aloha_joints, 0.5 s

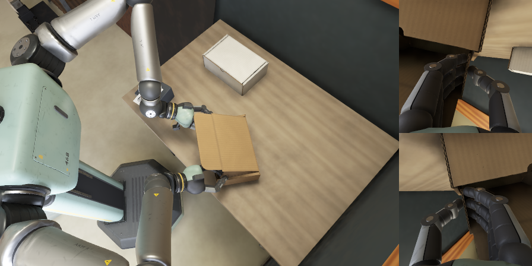R joints 105 28 -140 130 -21 -73 70, 546 -104 113, 85 14 -50, -8 99 14, 2, tips 0 -12 145, 23 6 145, 0 7 146, -23 9 147. L joints 104 27 -137 131 -31 -75 79, 544 106 117, 87 -13 -48, 7 99 -15, 2, tips 0 12 146, 23 -6 147, 0 -7 147, -23 -9 146. Torso joints 735. Base. Camera 534 -319 967, -5 41 -91, 99 -13 -11
[1.821, 0.465, -2.398, 2.281, -0.543, -1.306, 1.385, 0.01, 0.000, 0.012, 0.146, 0.023, -0.006, 0.147, 0.000, -0.007, 0.147, -0.023, -0.009, 0.146, 1.835, 0.483, -2.443, 2.276, -0.368, -1.273, 1.216, 0.01, 0.000, -0.012, 0.145, 0.023, 0.006, 0.145, 0.000, 0.007, 0.146, -0.023, 0.009, 0.147, 0.735, 0.000, 0.000, 0.000]

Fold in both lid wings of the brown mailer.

[1.821, 0.464, -2.398, 2.279, -0.543, -1.303, 1.384, 0.24, 0.000, 0.028, 0.144, 0.023, -0.022, 0.147, 0.000, -0.022, 0.147, -0.023, -0.023, 0.146, 1.834, 0.483, -2.442, 2.275, -0.368, -1.272, 1.216, 0.25, 0.000, -0.029, 0.144, 0.023, 0.023, 0.147, 0.000, 0.023, 0.147, -0.023, 0.023, 0.147, 0.734, 0.000, 0.000, 0.000]
